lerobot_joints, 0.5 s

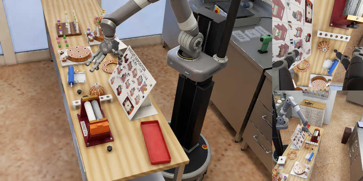R joints 7 23 -34 113 3 56 -48, 456 -281 258, 1 -1 -100, 96 -29 1, 125, tips 0 -75 176, 30 119 162, 0 73 178, -30 124 157. Torso joints 899. Base. Camera 1413 928 1333, -54 -55 -64, -74 67 5
{"j1.pos": 6.6, "j2.pos": 23.2, "j3.pos": -34.0, "j4.pos": 113.3, "j5.pos": 2.7, "j6.pos": 55.7, "j7.pos": -47.9, "grip.pos": 82, "thumb_x.pos": 0.0, "thumb_y.pos": -75.0, "thumb_z.pos": 175.8, "index_x.pos": 30.3, "index_y.pos": 118.8, "index_z.pos": 162.1, "middle_x.pos": 0.0, "middle_y.pos": 73.4, "middle_z.pos": 178.2, "ring_x.pos": -30.3, "ring_y.pos": 124.3, "ring_z.pos": 157.0, "t1.pos": 898.6, "forward.pos": 0.0, "left.pos": 0.0, "turn_left.pos": 0.0}

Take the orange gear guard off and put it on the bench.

{"j1.pos": -3.1, "j2.pos": 28.1, "j3.pos": -31.1, "j4.pos": 106.4, "j5.pos": 3.0, "j6.pos": 58.5, "j7.pos": -33.8, "grip.pos": 82, "thumb_x.pos": 0.0, "thumb_y.pos": -75.6, "thumb_z.pos": 175.8, "index_x.pos": 30.3, "index_y.pos": 124.3, "index_z.pos": 156.5, "middle_x.pos": 0.0, "middle_y.pos": 73.5, "middle_z.pos": 177.6, "ring_x.pos": -30.3, "ring_y.pos": 124.4, "ring_z.pos": 156.9, "t1.pos": 898.6, "forward.pos": 0.0, "left.pos": 0.0, "turn_left.pos": 0.0}
